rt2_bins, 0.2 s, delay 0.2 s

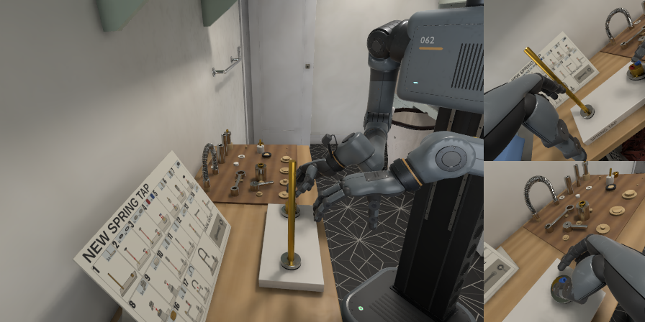R 461 -204 98, 77 3 -63, -21 -93 -30, 12, tips 17 26 124, 25 65 125, 6 44 75, -13 40 67. L 541 46 185, 19 -18 -97, -68 69 -26, 96, tips 17 13 122, 29 -106 123, 6 -107 125, -18 -107 121. Base. Camera 983 374 570, -46 -78 -42, -85 53 -6

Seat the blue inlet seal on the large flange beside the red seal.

0 128 128 125 128 127 125 223 128 128 128 128 128 128 128 128 128 128 128 128 128 128 128 128 128 128 0 128 128 128 128 128 128 128 128 128 128 128 128 128 128 128
